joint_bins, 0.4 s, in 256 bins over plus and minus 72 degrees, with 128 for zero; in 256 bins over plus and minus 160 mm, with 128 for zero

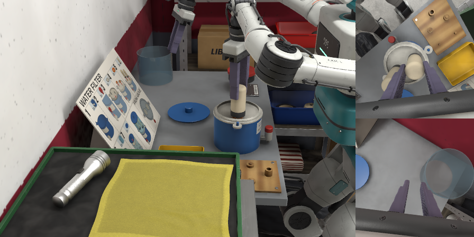R joints 116 56 -121 60 -67 72 -19, 605 -485 944, 32 10 -94, 30 -95 0, 28. L joints 104 15 -82 98 105 -100 -129, 392 13 979, 0 0 -100, 56 83 0, 43. Torso joints 282. Base. Camera 539 1204 1535, 3 -88 -47, -100 -2 -3

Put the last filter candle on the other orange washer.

128 128 128 128 128 128 128 56 128 128 128 128 128 128 128 116 128 128 128 128
